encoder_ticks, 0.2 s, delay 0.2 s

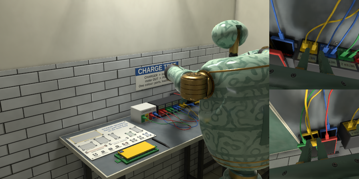R joints 122 58 -123 110 -123 62 -146, 573 -295 122, 46 7 -88, -14 99 0, 15. L joints 103 -17 -109 59 -133 86 -114, 580 -125 77, 47 6 -88, -14 99 0, 25. Torso joints 258. Base. Camera -691 953 604, 84 -47 -26, -49 -87 -3
3437,2709,654,3298,647,2750,383,15,3215,1850,807,2716,538,3026,749,25,258,0,0,2048

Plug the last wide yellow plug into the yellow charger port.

3436,2707,654,3297,647,2749,384,0,3326,1985,864,2967,559,3123,779,32,259,0,0,2048
